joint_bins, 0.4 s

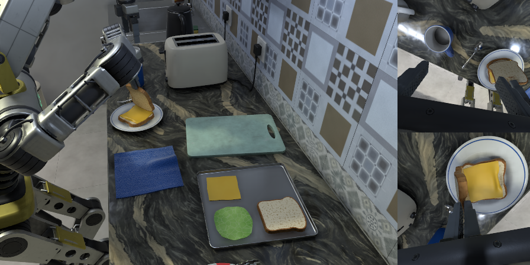R joints 121 -1 -102 85 -71 74 -32, 426 100 144, 24 10 -97, -88 -40 -26, 4. L joints 135 37 -119 70 -58 102 -152, 487 272 263, 0 0 -100, 0 -100 0, 110. Torso joints 336. Base. Camera 143 -919 718, 37 70 -61, 88 -48 -1

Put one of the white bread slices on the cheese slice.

130 139 115 178 98 97 170 16 128 128 128 128 128 128 128 255 128 128 128 128
